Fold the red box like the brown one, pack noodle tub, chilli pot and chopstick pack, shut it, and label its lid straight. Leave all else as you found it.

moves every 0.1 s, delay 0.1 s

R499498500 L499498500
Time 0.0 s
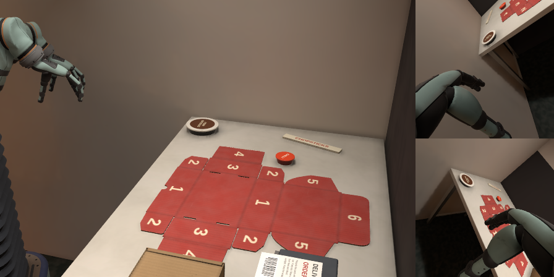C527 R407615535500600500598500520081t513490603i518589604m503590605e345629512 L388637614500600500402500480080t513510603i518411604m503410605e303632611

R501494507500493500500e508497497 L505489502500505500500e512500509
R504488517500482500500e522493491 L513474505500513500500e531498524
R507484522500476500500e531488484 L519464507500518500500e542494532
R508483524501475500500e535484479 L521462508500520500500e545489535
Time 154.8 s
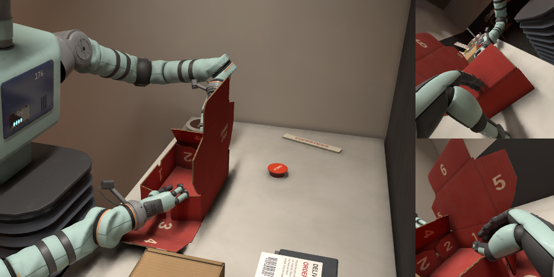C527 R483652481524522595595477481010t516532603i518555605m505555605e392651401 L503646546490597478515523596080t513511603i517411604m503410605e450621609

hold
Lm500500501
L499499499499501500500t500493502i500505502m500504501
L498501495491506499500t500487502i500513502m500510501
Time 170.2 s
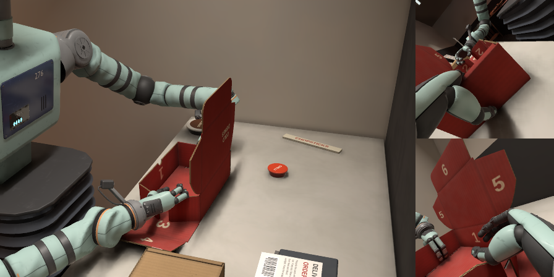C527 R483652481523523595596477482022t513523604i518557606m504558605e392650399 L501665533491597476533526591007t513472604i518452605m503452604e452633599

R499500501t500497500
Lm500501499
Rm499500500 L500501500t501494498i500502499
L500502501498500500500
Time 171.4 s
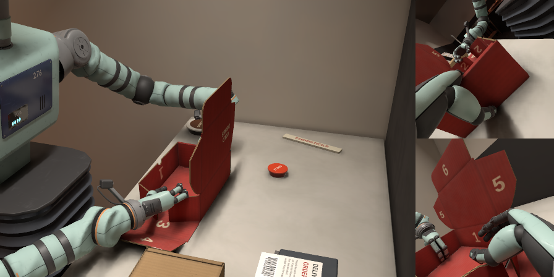C527 R482652481523523595596477482024t513521604i518557606m503558605e393650399 L501666533493598479533522592006t513471603i518452604m503452604e453633598

R501499500m500499500 L501499500500500500500
hold
R500499500t500501500m499499500 L500501499t500496499i500504499m500502499
Rm499499500
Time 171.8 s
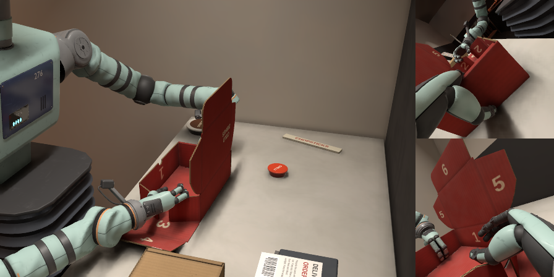C527 R483652481523523595596478482024t512521605i518557606m504557605e392650399 L502665533493597479533522592006t513471603i518452605m503451605e453633599

Rt500501499
hold
L499503500501501500500i500503499
Rt500499500 L499506499502501500500
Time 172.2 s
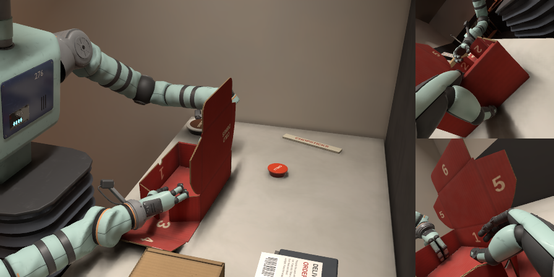C527 R483651481523523595596477482022t513522604i518557606m503557605e392650399 L501665533493598479533522592006t513471603i518452605m503451604e453632598

L499508499503501499500
L499511499504501499500i499502499
L498514499504500499500
Rt500499500 L498516498505500499500
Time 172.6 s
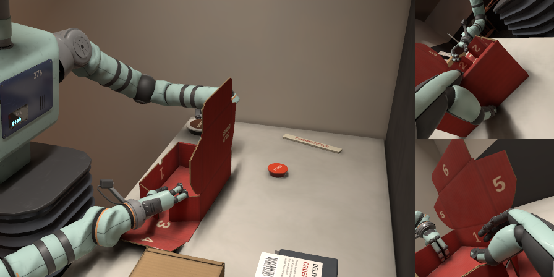C527 R482651481523523595596477482023t513522604i518557606m503557605e393650399 L501666533494598483534518592006t513470603i517452605m503451604e454632598

L498517498506500498500t500497500
L501499500499500500500
Rm500500499 L501499500
Lt501496499
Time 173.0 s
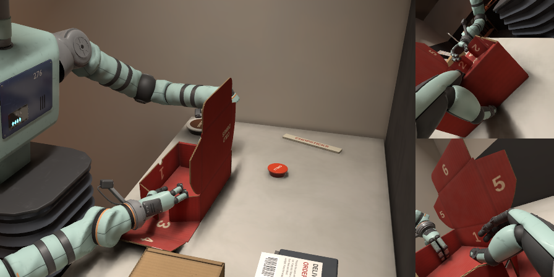C527 R483652481523523595596478482023t513521604i518557606m504557605e393650399 L502665533493598482534519592007t513471604i517452604m503452604e454632598

Rm500501500 Lm500502500
hold
hold
L498501499502500499500t500497499i500502500m500501500
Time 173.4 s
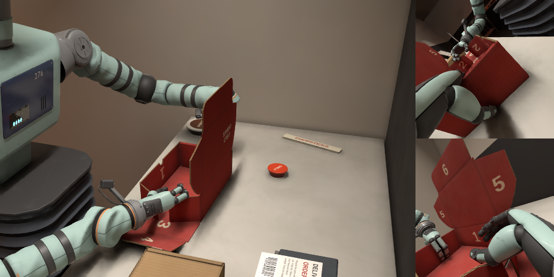C527 R483652481523523594596477482024t513521604i518557606m504557605e392650399 L502665533494598482534519592006t513471604i517452604m503452605e454632598

L498502499504500499500t500499500i500501500m500500499
Rm499501501 L499503499505500499500t500501500i500499500m500499500
L499503499505500498500t500502500i500498500m500498500
L498504499505501498500t500503500i500498500m500498500
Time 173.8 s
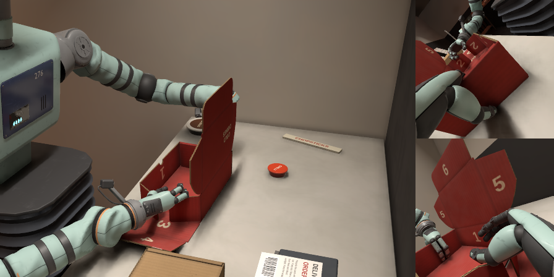C527 R483652481523523595596477482024t513521604i518557606m503558606e392650399 L502666533496599488534513593009t512472604i517450605m503450605e455631599

L498504498505501499500t500503500i500497500m500497500
Rm499499500 L499505498505500499500t500508500i500492500m500491500
L499504499505500498500t500513500i500487500m500486500
R500499500m500499499 L499504500t500515501i500482501m500484501
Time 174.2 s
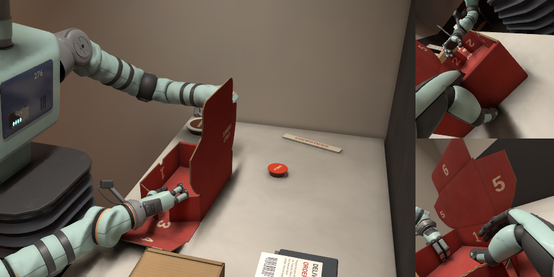C527 R483651481523523595596477482024t513521604i518557606m503558606e392650399 L502666533498600495535506593025t512481604i517445604m503441604e456630598

Rm500499499 Lt500514500i501481501m501485501
Lt500513500i501483501m501488501
Lt501512500i501487500m501491500
Lm500494501
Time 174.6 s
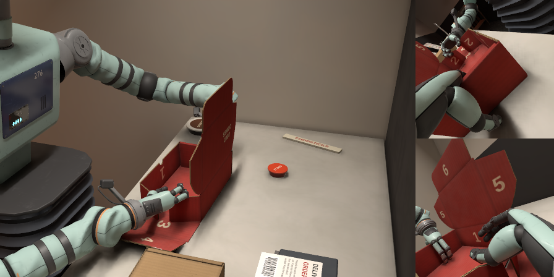C527 R483651481523523595596477482024t513521604i518557606m503557605e392650399 L502666532498600495535505593049t513490604i518426605m504429604e456630598

R501499504 Li500499500m500497501
R503499508 Li500506500m500499501
R504499509 Li500508501m500500502
R503499509 Lt500503501m500501502
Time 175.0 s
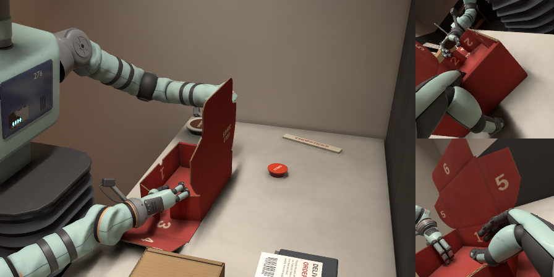C527 R484651483523523595596477482023t513521604i518557606m503557605e394651402 L502666532498600495535505593051t513493604i518430605m504429605e456630598

R502497508 Lt500502501m499502502
R502494506 Lt499500501i499504500m499502501
R499487502 Lt499499501i499503500m499503501
R495482497 Lt499498500i500501500
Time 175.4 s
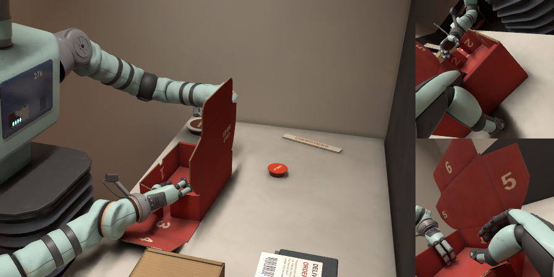C527 R484648485523523595596478482024t513521604i518557606m503557605e394652404 L502666532498600495535505593048t513493605i517434606m504429606e456630598

R490479488 Lt500497500m499504500
R487478480 Li500499500m500505500
R485479474 Lt500496500m500506500
R485482472 Lt499495500m500507500
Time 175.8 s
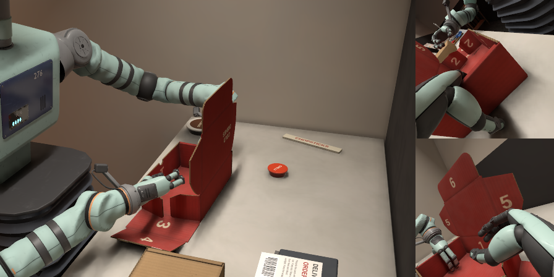C527 R478639475524523594596478481024t513521604i518557606m503557605e389648396 L502666532498600495535505593049t513493605i518434606m504429606e456630598

R490489482
R497496495 Lt499494499m500508499
Lt500493499m500508499
Lm500508499
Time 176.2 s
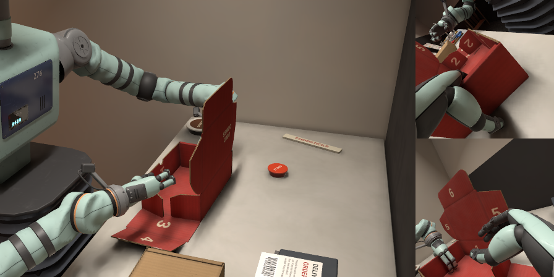C527 R476637472523522595596478482024t513521604i518557606m503557605e387645391 L502666532498600495535505593044t512490604i518433605m504435605e456630598

Ri500501500
Rt512504500i501511501m500504502 Lt500496500m500502500
Rt533521493i502530497m500519504 Li500502500m500500501
Rt541537481i504550485m500546498 Lm499498501
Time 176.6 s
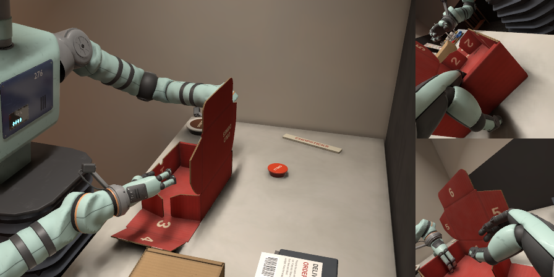C527 R476637472523523595596478482028t527526604i519570606m503564608e387645391 L502666533498600495535506593039t512487604i518432605m504438605e456630598

Rt529549468i504548478m501558485 Li500502500m499497501
Rt502550462i502531480m501549477 Lt500498500m500496501
Rt491532474 Lm500495501
Rt490514490i500503497m500507494 Lt500499500i500503500m500495501
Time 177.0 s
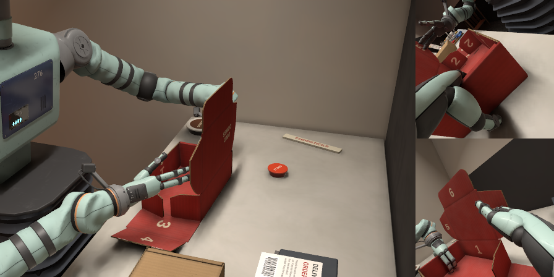C527 R476637472523523595596478482026t554583564i522618584m504625590e387645391 L502666533498600495535505593039t512487604i518432605m503438605e456630598

Rt494502501i501497503m500495504 Lm500494501
Rt495494508i502490509m500454518 Lm500494501
Rt491488513i502480515m501417498 Lt500500501i500504500m500494501
Rt484484513i502483512m501422462 Lm500494501
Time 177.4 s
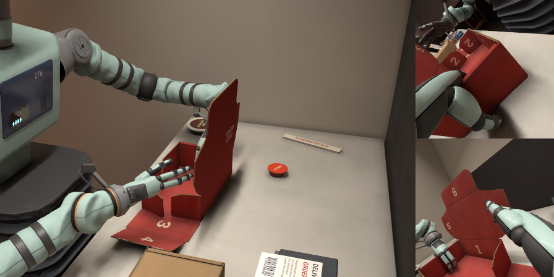C527 R476637472523523595596478482000t545580571i524608593m506577606e387645391 L502666533498600495535506593041t512487604i518432605m503434605e456630598

Rt483486510m499456451 Lt500501501
Rt488493504i500492504
Rt494497500i499494503
Rt498498500m500500494 Lt500502500m500498501
